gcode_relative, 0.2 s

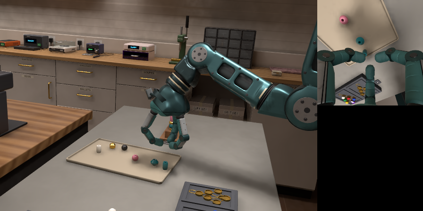R 395 -117 940, -1 0 -100, -98 -19 1, 21, tips 0 -19 136, 16 9 136, -16 9 136. Camera 377 664 1265, 6 -96 -27, -99 -8 6

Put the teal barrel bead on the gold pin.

G91 G1 X0.8 Y14.6 Z-12.7 A0.0 B0.0 C0.0 S21.3
